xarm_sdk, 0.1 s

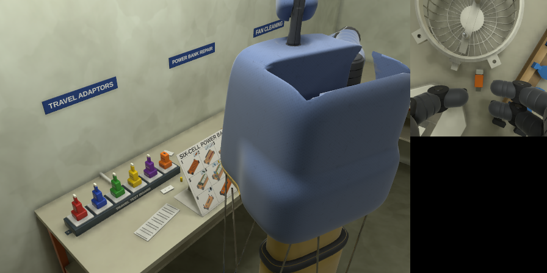R 825 -805 93, 0 0 -100, 73 69 0, 27, tips 0 -25 158, 15 24 159, -15 24 160. Base. Camera -736 655 1134, 76 -36 -54, -44 -90 -1
arm.set_servo_cartesian([824.7, -804.8, 92.5, -179.9, 0.0, 133.4])
arm.set_gripper_position(149)
arm.move_thumb(0.0, -24.8, 157.6)
arm.move_index(15.2, 24.4, 159.5)
arm.move_middle(-15.2, 24.5, 159.5)
base.move(0.0, 0.0, 0.0)

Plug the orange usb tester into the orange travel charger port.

arm.set_servo_cartesian([824.6, -805.2, 87.0, -179.9, 0.0, 133.4])
arm.set_gripper_position(107)
arm.move_thumb(0.0, -21.9, 156.4)
arm.move_index(15.2, 21.6, 158.5)
arm.move_middle(-15.2, 21.7, 158.6)
base.move(-0.1, -0.1, 0.0)
